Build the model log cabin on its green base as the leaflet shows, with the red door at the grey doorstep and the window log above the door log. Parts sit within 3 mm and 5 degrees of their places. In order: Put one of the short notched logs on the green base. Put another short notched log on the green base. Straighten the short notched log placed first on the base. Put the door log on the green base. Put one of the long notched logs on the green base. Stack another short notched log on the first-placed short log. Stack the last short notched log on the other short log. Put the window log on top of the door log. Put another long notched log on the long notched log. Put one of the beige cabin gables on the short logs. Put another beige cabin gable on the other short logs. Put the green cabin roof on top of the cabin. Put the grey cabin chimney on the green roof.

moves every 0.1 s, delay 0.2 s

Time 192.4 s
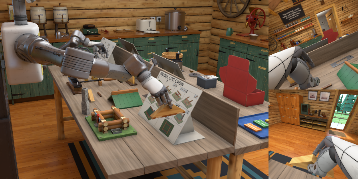C519 R532621557546588513536495407010t516533634i518568635m507549568r489546560e444562508 L442615764540591491415533460021t514475634i517424635m507453580r489456571e325625765

Rt501521493 B475572500
Rt501521493 B475572500
Rt501521493 B475573500
Rt501521493 B476572499
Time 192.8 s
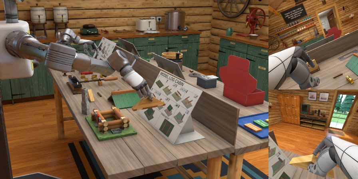C519 R512621580546588513536495407010t516533634i518568635m507549568r489546560e423562530 L421614787540591491414533460021t514475634i517424635m507453580r489456571e305625788

Rt502521493 B476570499
Rt502521493 B477568500
Rt502521493 B478565500
Rt502521493 B479562500
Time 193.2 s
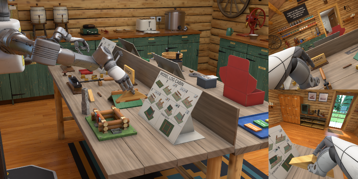C519 R491621603546588513536495407010t516533634i518568635m507549568r489546560e403562554 L401615810540591490414533460021t514475634i517424635m507453580r489456571e284625812

Rt502521493 B480557499
Rt502521493 B482552500
Rt502521493 B484547500
Rt502521493 B485542500
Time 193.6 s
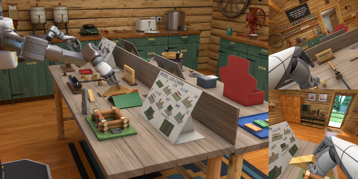C519 R473621624546588513536495407010t516533634i518568635m507549568r489546560e385562574 L383615831540591490414533460021t514475634i517424635m507453580r489456571e267625832

Rt502521493 B487537499
Rt502521493 B490530500
Rt502521493 B492523500
Rt503521493 B494516500
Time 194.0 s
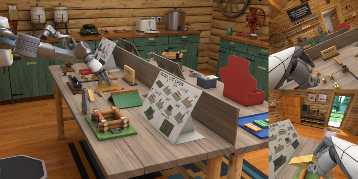C519 R462621636546588513536495407010t516533634i518568635m507549568r489546560e372562588 L372615844540591490414533460021t514475634i517424635m507453580r489456571e255625846

Rt503521493 B497510500
Rt503521493
Rt503521493
Rt503521493
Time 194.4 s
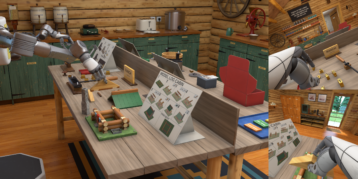C519 R456621644546588513536495407010t516533634i518568635m507549568r489546560e367562594 L366615851540591490414533460021t514475634i517424635m507453580r489456571e249625852

hold
hold
hold
hold
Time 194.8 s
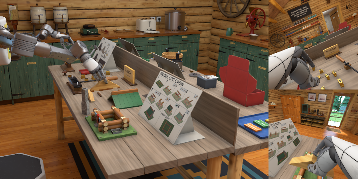C519 R456621643546588513536495407010t516533634i518568635m507549568r489546560e367562595 L366614851540591490414533460021t514475634i517424635m507453580r489456571e249625853

hold
R499506500
R499515501
R498529501
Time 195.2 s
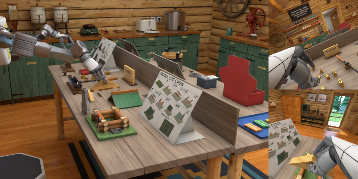C519 R456621644546588513536495407010t516533634i518568635m507549568r489546560e367562595 L366615851540591490414533460021t514475634i517424635m507453580r489456571e249625853

R498539502
R498544502500499499500
R499544502e505525507
R498534501
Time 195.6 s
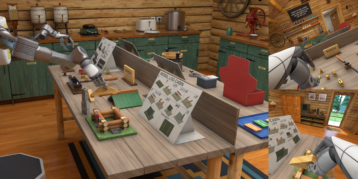C519 R456632644546588513536495407010t516533634i518568635m507549568r489546560e368568596 L366614851540591490414533460021t514475634i517424635m507453580r489456571e249625853

R498522501
R498510500
hold
hold
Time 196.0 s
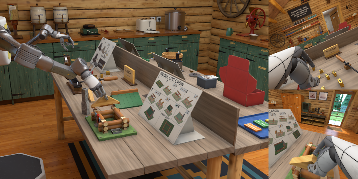C519 R456646645546588513537495407010t516533634i518568635m507549568r489546560e369577598 L366614851540591490414533460021t514475634i517424635m507453580r489456571e249625853

hold
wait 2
R499499500501503501500
R498499500501505501500
R498501500501504501500
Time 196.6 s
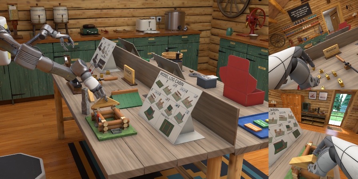C519 R456647645546588513537495407010t516533634i518568635m507549568r489546560e369577598 L366615851540591490414533460021t514475634i517424635m507453580r489456571e249625853

R499504500500502501500
R499505500
R499505500
R499505500
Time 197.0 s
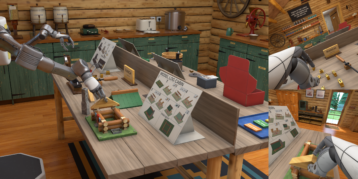C519 R456649645545588512532496405010t516533634i518568635m507549568r489546560e370578599 L366615851540591490414533460021t514475634i517424635m507453580r489456571e249625853

R499505500
R499504500t505521493i501480492
R499504500t505521493
Rt505521494i502480493
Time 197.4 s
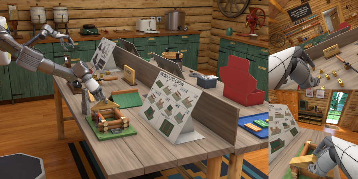C519 R456651645545588512532496405010t516533634i518568635m507549568r489546560e371580599 L366614851540591490414533460021t514475634i517424635m507453580r489456571e249625853

Rt505521493
Rt505521493
Rt505521493
Rt505520494
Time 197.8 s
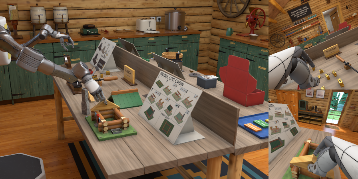C519 R456652645545588512532496405010t516533634i516569635m507549568r489546560e371581600 L366614851540591490414533460021t514475634i517424635m507453580r489456571e249625853

R499500500500499500500t505520494
R499500500500497500500t505520494
Rt505520493
R499499499
hold
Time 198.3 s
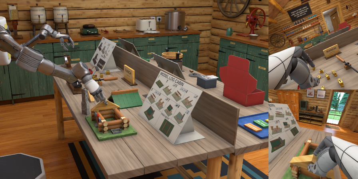C519 R456652645545588513534496406010t516533634i516569635m507549568r489546560e370581599 L366615851540591490414533460021t514475634i517424635m507453580r489456571e249625853

R499499500
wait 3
R499500501
hold
hold
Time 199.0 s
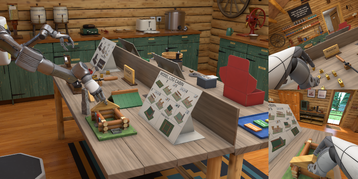C519 R456652645545588513535496406010t516533634i516569635m507549568r489546560e370581599 L366614851540591490414533460021t514475634i517424635m507453580r489456571e249625853

hold
R499499500t502510497i501489497
R499498500t500499500i500499500
R499497500i500501500
R499495500
R499489500t500500499i500501500
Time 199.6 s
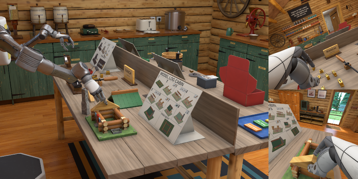C519 R456652645545588513535496406011t516532634i516569635m507549568r489546560e370581599 L366615851540591490414533460021t514475634i517424635m507453580r489456571e249625853

R499480501t500501500i500499500
R497467505500497499500t500497500i500503500e500479496
R495460511500494500500t499493500i500507499m500500502r500499504
R490471523500488501500t499493500m500498507r500497507
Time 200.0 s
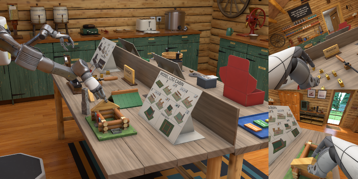C519 R456647645545588513535496406013t515531634i516571636m507549568r489546560e370579598 L366614851540591490414533460021t514475634i517424635m507453580r489456571e249625853

R486487534500483501500t499496500i500504500m499499506r500498508
R484499539500480501500m499500506r500499506
R484503540499479500500m499500506r500500504
R484504540499479500500m500498504r500500503
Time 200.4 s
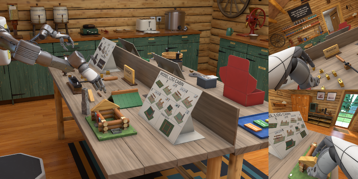C519 R451637656541589521552496414022t514524634i516578635m507548574r489544567e369572597 L366614851540591490414533460021t514475634i517424635m507453580r489456571e249625853

R484504540500480500500i500499500m500499504e505506506
R484504540500480501500e506503506
R484504540500479501500
R484504540500479501500
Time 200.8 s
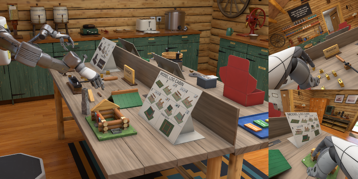C519 R445639673533589530574495433022t514524634i516578635m507546579r489544571e370574598 L366614851540591490414533460021t514475634i517424635m507453580r489456571e249625853

R485504540500480500500
R485504540500480500500
R485503540500479500500e509507511
R484503541500479500500e510506512
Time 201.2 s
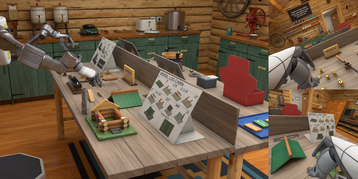C519 R438642690523590537590495457022t514524634i516578635m507547580r489544571e373577601 L366615851540591490414533460021t514475634i517424635m507453580r489456571e249625853

R484504541499480500500e511507513
R485504541499480500500e512509516
R485504540500480500500e512508517
R485504540500480500500e513506518
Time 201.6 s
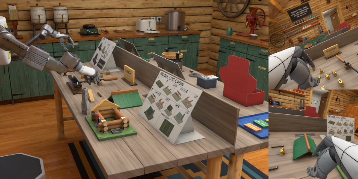C519 R432643707511591541599495484022t514524634i516578635m507547580r489544571e377580606 L366614851540591490414533460021t514475634i517424635m507453580r489456571e249625853

R484504540500479500500
R485503541500479500500
R485505540499480500500
R487515535499483500500
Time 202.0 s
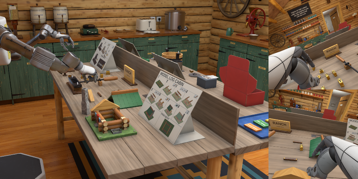C519 R426645722501591541599495510022t514524634i516578635m507547580r489544571e382583613 L366615851540591490414533460021t514475634i517424635m507453580r489456571e249625853

R489524528500486499500e508517522
R493527516501492500500e503517514
R497522506
R500512499500500500500
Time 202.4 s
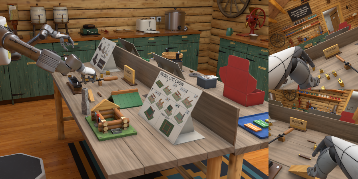C519 R420653738490592539593494536022t514524634i516578635m507547580r489544571e386588622 L366615851540591490414533460021t514475634i517424635m507453580r489456571e249625853

hold
hold
R499500499
hold
R499503499
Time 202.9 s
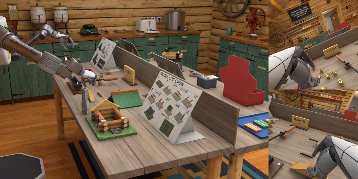C519 R420657738490592539593495537022t514524634i516578635m507547580r489544571e386591624 L366615851540591490414533460021t514475634i517424635m507453580r489456571e249625853

R499507499
R499513499
R499517500
R499519500
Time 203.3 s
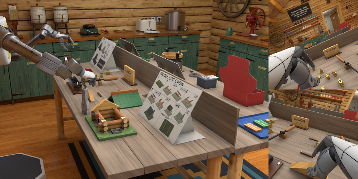C519 R420659738490592539593495537022t514524634i516578635m507547580r489544571e386593624 L366615851540591490414533460021t514475634i517424635m507453580r489456571e249625853

R499519499i500498500
R499515498t501504500i500495500
R499511499
Ri500495500
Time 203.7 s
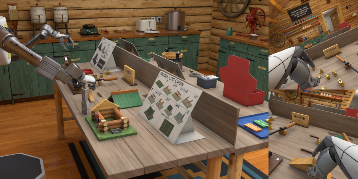C519 R420667738490592539593495537022t514524634i516577635m507547580r489544571e384599625 L366615851540591490414533460021t514475634i517424635m507453580r489456571e249625853

Rt501503501i500495500
Ri500495500
Rt501503500i500495500
Rt501505500i500495500
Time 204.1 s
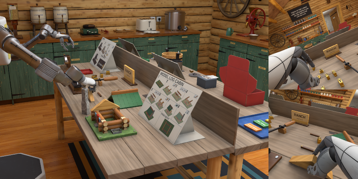C519 R420670738490592539593495537015t515528634i517572636m507547580r489544571e383601625 L366615851540591490414533460021t514475634i517424635m507453580r489456571e249625853

Rt500504499i500496499
Rt501512497i502489496m500500498r500500498
Rt502519494i503481493m500500496r500500497
Rt502522493i503479492r500500497
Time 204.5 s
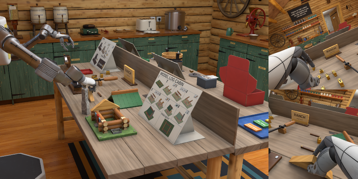C519 R420670738490592539593495537011t515530635i516569636m507547580r489544571e383601625 L366615851540591490414533460021t514475634i517424635m507453580r489456571e249625853

R499499499t502522493m500500497r500500497
Rt502521493m500500497r500500497
Rt502521493m500500497r500500497
Rt502521493m500500497r500500497
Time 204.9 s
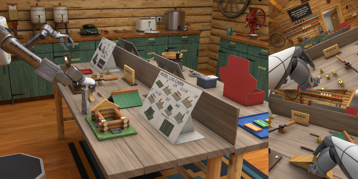C519 R420670738490592539593495537009t515532634i516567635m507547576r489544567e383601625 L366615851540591490414533460021t514475634i517424635m507453580r489456571e249625853

Rt502521493m500500497r500501497
R499495499t502521493m500500497r500501497
R499488499t502521493m500500497r500501497
R500475499t502521493m500500497r500501498e507481498
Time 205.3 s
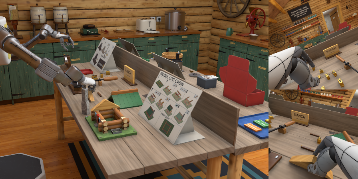C519 R420670738490592539593495537009t515532634i516568635m507547572r489545563e383601625 L366615851540591490414533460021t514475634i517424635m507453580r489456571e249625853

R501461498500501500500t501521494m500501498r500501498e510470496
R501451495500502501500t501521494m500501498r500501499e510463493
R502446491500503501500t501521493m500501499e507461490
R504444486500504500500t501521493e503459486
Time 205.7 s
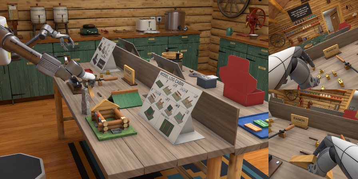C519 R420658738490592539593495536010t515532634i516568635m507548569r489546561e385594624 L366615851540591490414533460021t514475634i517424635m507453580r489456571e249625853

R506445481500506500500t501521493e500459486
R509450474500508501500t501521493e495462482
R512456466500511501500t501521493e490462478
R514463459499514500500t501521493
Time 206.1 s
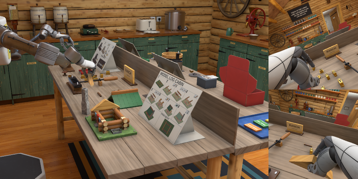C519 R423636732493591540596495529010t515532634i516568635m507548568r489546560e386578618 L366615851540591490414533460021t514475634i517424635m507453580r489456571e249625853

R516471453499516500500t501521493
R518481449499517501500t501521493
R519488447500518501500t501521493
R519495446500519500500t501521493
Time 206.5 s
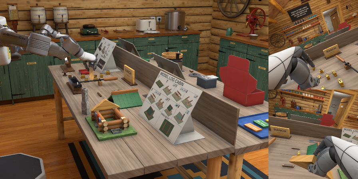C519 R429622715501591541599495509010t515532634i516568635m507548568r489546560e380564608 L366615851540591490414533460021t514475634i517424635m507453580r489456571e249625852

R519501446499519500500t501521493e482489484
R519505447499519500500t501521493e484488485
R519507447499519500500t501521493
R518508448500518500500t501521493
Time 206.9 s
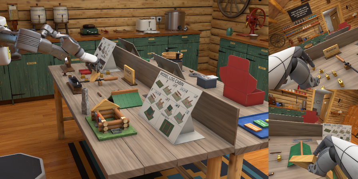C519 R438621693510592539598496483010t515532634i516568635m507548568r489546560e371558598 L366615851540591490414533460021t514475634i517424635m507453580r489456571e249625853

R518509448500518501500t501521493
R518509448499519501500t501521493
R518509448499519500500t501521493
R518508448499519500500t501521493
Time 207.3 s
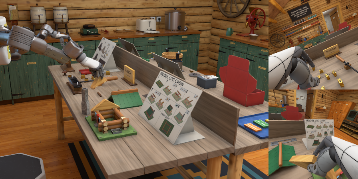C519 R446625671519592535591498458010t515532634i516568635m507548568r489546560e365555593 L366614851540591490414533460021t514475634i517424635m507453580r489456571e249625852

R518508447500519500500t501521493
R518508448500519500500t501521493e499498500
R518509448499518500500t501521493e501501501
R519507449499518500500t500521493e503503502
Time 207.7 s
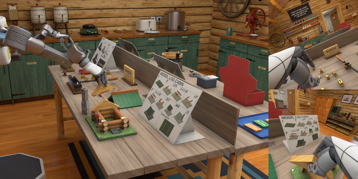C519 R455629649527592529576498435010t515532634i516568635m507548568r489546560e362554591 L366614851540591490414533460021t514475634i517424635m507453580r489456571e249625852

R518508449499519500500t500521493
R518509449499519500500t500521493
R518511450499519500500t500521493
R516518456500516500500t500521493
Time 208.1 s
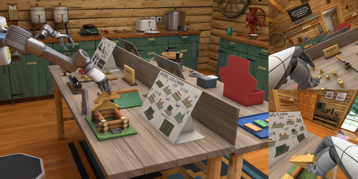C519 R463633627533592521557498418010t515532634i516568635m507548568r489546560e362554591 L366614851540591490414533460021t514475634i517424635m507453580r489456571e249625853

R512529467500512499500t500521493
R507533480499508499500t500521493
R502527491t500521493
R499516499t500521493
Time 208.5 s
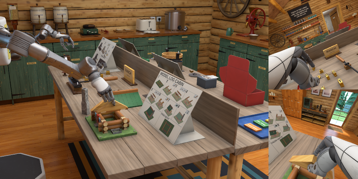C519 R469640611536592515541499409010t515532634i516568635m507548568r489546560e365560593 L366614851540591490414533460021t514475634i517424635m507453580r489456571e249625853

R498507501t500521493
Rt500521493
Rt500521493
R499498502500500500500t500521493
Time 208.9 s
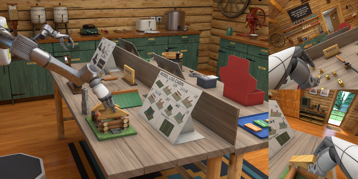C519 R470649609537592513537498407010t515532634i516568635m507548568r489546560e367566594 L366614851540591490414533460021t514475634i517424635m507453580r489456571e249625853

R499499502t500521493
R500500503t500521493
R500502503t500521493
R499503503t500521493i504479492
R498504502t500521493
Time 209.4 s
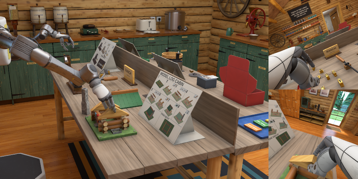C519 R470649609537592513537498407010t515532634i516568635m507548568r489546560e367566594 L366614851540591490414533460021t514475634i517424635m507453580r489456571e249625853

R499504501t500521493
R499504500t499521493
R499504500t499521493
R498503500t499521493
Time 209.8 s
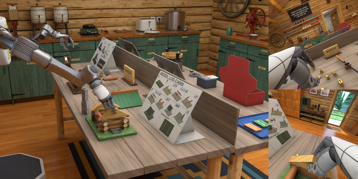C519 R470651610537592513537498407010t515532634i518567635m507548568r489546560e368568595 L366614851540591490414533460021t514475634i517424635m507453580r489456571e249625853

Rt500521493i503479493
Rt500521493
R499499500t499521493
Rt500521493i502479492
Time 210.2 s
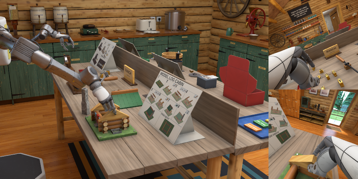C519 R470653610537592513537498407010t515532634i518567635m507548568r489546560e368569595 L366614851540591490414533460021t514475634i517424635m507453580r489456571e249625853

Rt500511497i501489497
R499498501t500501500i501500500
R499497501t500499500i501501500
hold
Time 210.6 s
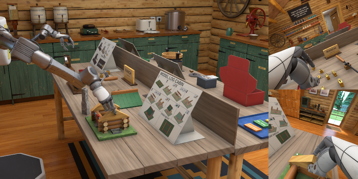C519 R470653610537592513537498407010t515532634i518568636m507548568r489546560e368569595 L366614851540591490414533460021t514475634i517424635m507453580r489456571e249625853

R499492500t500499500i500500499
R498485500i500501500e501489500
R499474503t500499500
R500462510
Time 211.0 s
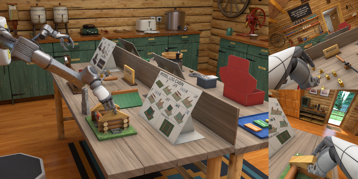C519 R470651610537592513537498407013t515530634i518570635m507548568r489546560e368568595 L366614851540591490414533460021t514475634i517424635m507453580r489456571e249625853

R501465524m500500501
R503479541i499501500m500499506r500498505
R505494554500500499500i498501500m500498508r500499506
R506501559m500498508r500499506
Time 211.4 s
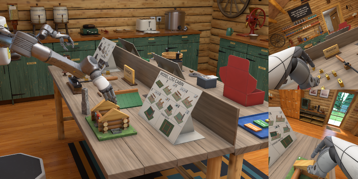C519 R471638616538592513537498407014t515529634i518571636m507548568r489546560e367562595 L366614851540591491414533460021t514475634i517424635m507453580r489456571e249625852

R505504559m500500506r500499506e526518527
R504505558r500499505e525517529
R504504558500500499500m500500502r500499504e525519532
R504504558m500500502e525518535
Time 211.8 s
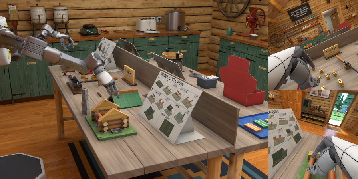C519 R473639637538591513537497407014t515529634i517572636m507546577r489544567e376568603 L366615851540591491414533460021t514475634i517424635m507453580r489456571e249625853

R505505558500500499500e525519539
R505505558e524517541
R505505557500500499500e522517543
R504505557e520516545
